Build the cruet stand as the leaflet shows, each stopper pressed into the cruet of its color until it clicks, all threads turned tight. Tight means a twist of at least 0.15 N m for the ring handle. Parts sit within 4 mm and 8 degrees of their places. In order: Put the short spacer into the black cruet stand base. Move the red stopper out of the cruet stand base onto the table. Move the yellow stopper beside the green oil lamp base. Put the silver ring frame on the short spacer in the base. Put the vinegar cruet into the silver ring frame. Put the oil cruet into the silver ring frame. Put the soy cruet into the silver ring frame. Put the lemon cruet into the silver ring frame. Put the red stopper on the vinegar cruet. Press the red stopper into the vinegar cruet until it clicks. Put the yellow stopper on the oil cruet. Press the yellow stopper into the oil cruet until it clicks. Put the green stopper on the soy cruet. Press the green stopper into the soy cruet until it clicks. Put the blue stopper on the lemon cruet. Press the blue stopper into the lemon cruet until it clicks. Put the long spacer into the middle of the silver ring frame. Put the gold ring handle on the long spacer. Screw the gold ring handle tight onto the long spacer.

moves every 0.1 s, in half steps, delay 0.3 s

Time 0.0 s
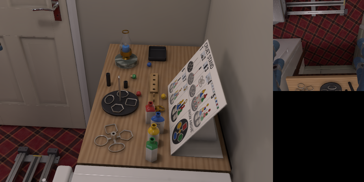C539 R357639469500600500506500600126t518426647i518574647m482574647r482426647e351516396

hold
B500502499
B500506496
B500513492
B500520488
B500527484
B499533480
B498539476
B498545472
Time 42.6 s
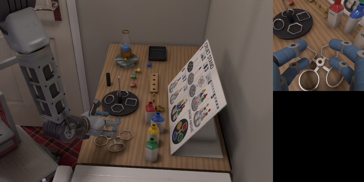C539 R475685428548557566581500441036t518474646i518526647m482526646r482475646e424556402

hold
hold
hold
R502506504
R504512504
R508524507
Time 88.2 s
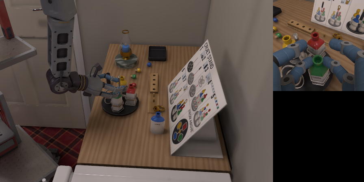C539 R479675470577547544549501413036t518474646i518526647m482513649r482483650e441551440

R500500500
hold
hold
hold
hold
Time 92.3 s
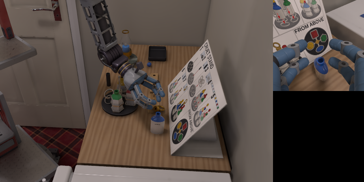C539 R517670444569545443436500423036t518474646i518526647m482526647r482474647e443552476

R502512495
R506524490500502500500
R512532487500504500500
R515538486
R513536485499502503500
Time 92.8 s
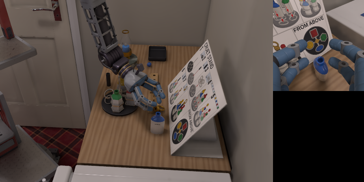C539 R517671444569545443436500423036t518474646i518526647m482526647r482474647e444553475

R507528487499502503500
R505518493500502500500
R503510496
hold
hold
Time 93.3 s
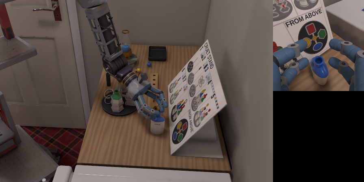C539 R520680440567546441434499425036t518474646i518526647m482526647r482474647e447561474

hold
Rm500486501r500514501
hold
Rm500485500r500515500
Rm500490498r500510498
Rm500487496r500515496
Rm500486496
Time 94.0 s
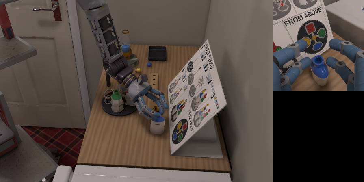C539 R521681440567545441434500425036t518474646i518526647m482518648r482482648e447563473

hold
hold
hold
R500492500m500486495
R500478500500498500500
R496454497500494500500
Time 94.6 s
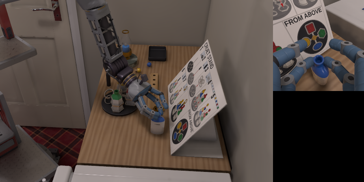C539 R521680440567545441434500425036t518474646i518526647m482515649r482485649e447562473

R490434494500486500500
R479408493499476498500
R469392491499466498500
R455384496500458500500
R445388501500454500500
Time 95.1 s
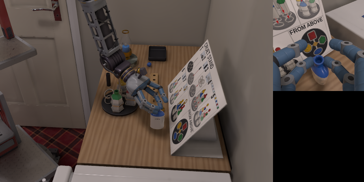C539 R519670439571545446439500420036t518474646i518526647m482515649r482485649e445554471

R432394512500452500500
R424402522500450500500
R415416536498450501500
R410432547498450501500
R410458561500448500500
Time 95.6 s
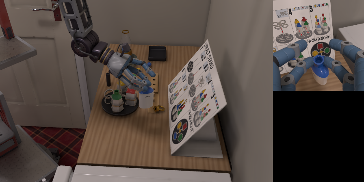C539 R507643441586545475473500404036t518474646i518526647m482515649r482485649e430526459

R412480571501448502500
R421510580501448502500
R429534585500446500500
R442562585500446500500
R449576581502448499500
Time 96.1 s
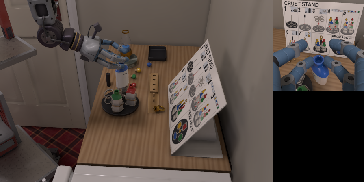C539 R486631454589545510511499401036t518474646i518526647m482515649r482485649e413509451

R462588575503452501500
R471594564503454501500
R483590551500460500500
R491580536500468500500
R496558524500480500500
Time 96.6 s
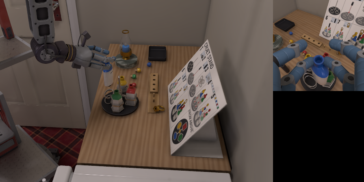C539 R471645475576545546552499415036t518474646i518526647m482515649r482485649e424521445

R499538512500488500500
R498516505
hold
R500500500
hold
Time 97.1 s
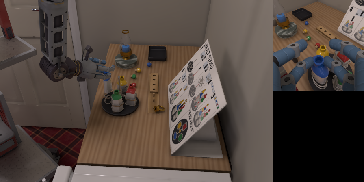C539 R468662484563545563571499430036t518474646i518526647m482515649r482485649e436539442

hold
R501502502
R501504502500502500500
R502506504
R502506504503502501500
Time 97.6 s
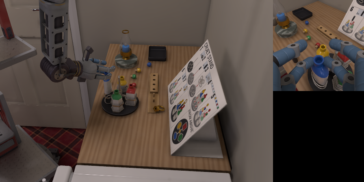C539 R468663484563545564572499430036t518474646i518526647m482515649r482485649e436539442

R504508503503502501500
R503508501500502500500
R500508500
R500506500
hold
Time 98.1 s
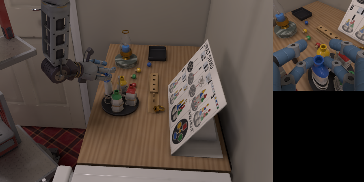C539 R469664485563545563570500429036t518474646i518526647m482515649r482485649e437541443

R500502500
R499504498
hold
R500504500
R500508500
